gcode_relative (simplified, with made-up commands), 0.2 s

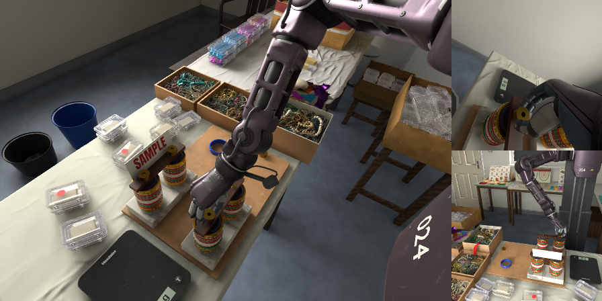R 351 -146 178, 0 0 -100, 48 88 0, 20, tips 13 22 105, 20 54 105, 5 55 105, -9 35 47, -18 35 43. Base. Camera 222 107 693, 26 -63 -73, -89 -46 8

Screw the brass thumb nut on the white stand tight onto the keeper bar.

G91 G1 X-0.1 Y-0.7 Z-0.2 A0.2 B0.2 C-12.2 S5.4
